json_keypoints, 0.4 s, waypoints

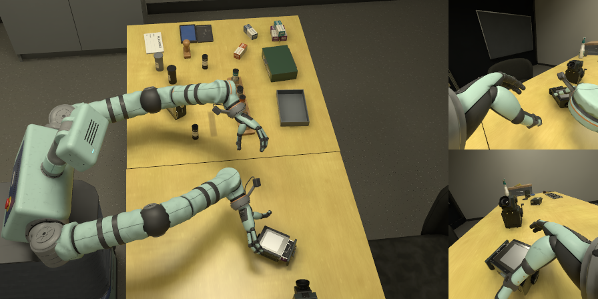R 812 -209 823, 76 -28 -59, -34 -94 1, 81, tips 14 -31 90, 18 109 90, 4 110 91. L 786 39 945, -7 -67 -74, -92 32 -21, 62, tips 13 -2 105, 17 -76 106, 3 -76 105. Camera 565 -933 2258, 8 59 -80, 99 -11 2
{"right": {"points": [721.0, -175.0, 893.7, 829.3, -161.2, 822.9, 795.3, -255.9, 823.8], "thumb": [13.6, -31.3, 90.3], "index": [18.0, 109.5, 89.6], "middle": [3.5, 110.3, 91.0]}, "left": {"points": [794.7, 120.0, 1033.1, 748.4, 52.6, 936.2, 823.9, 26.2, 953.0], "thumb": [13.0, -1.9, 104.7], "index": [17.4, -76.3, 105.6], "middle": [3.3, -76.1, 105.4]}}

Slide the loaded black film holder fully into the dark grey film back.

{"right": {"points": [721.8, -176.3, 887.3, 830.4, -162.0, 817.0, 796.3, -256.7, 817.1], "thumb": [12.7, -27.1, 93.7], "index": [18.0, 105.1, 94.1], "middle": [3.6, 105.5, 94.8]}, "left": {"points": [794.7, 119.9, 1033.2, 748.3, 52.6, 936.3, 823.9, 26.2, 953.0], "thumb": [12.9, -2.0, 104.8], "index": [17.4, -76.5, 105.6], "middle": [3.4, -75.8, 105.3]}}
